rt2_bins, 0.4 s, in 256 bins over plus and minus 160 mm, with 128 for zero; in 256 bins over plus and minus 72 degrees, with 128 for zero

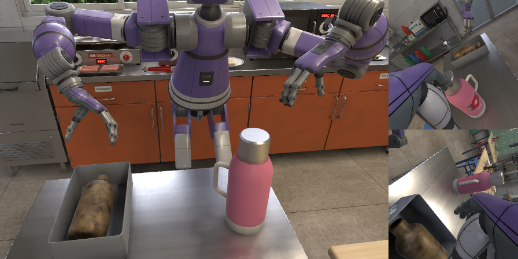R 378 -379 219, 52 -15 -84, 8 99 -13, 96, tips 15 -14 122, 21 108 123, 4 108 124, -13 109 121. L 450 179 348, 1 -1 -100, -26 97 -1, 96, tips 15 11 123, 21 -104 125, 4 -105 125, -13 -105 122. Base. Camera 1068 -177 633, -86 11 -50, 13 99 0

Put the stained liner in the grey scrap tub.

0 127 128 129 128 128 128 0 128 128 128 128 128 128 128 128 128 128 128 128 128 128 128 128 128 128 0 128 128 128 128 128 128 128 128 128 128 128 128 128 128 128
